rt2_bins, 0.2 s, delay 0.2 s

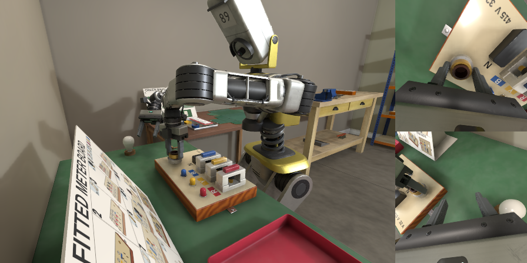R 456 -196 918, 32 65 -69, 90 -45 0, 66. L 358 -41 872, 0 0 -100, -58 81 0, 54. Base. Camera 462 669 1183, -26 -92 -29, -96 28 -2

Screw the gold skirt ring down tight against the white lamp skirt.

0 128 128 128 128 128 128 102 128 128 128 128 128 211 131 128 128 128
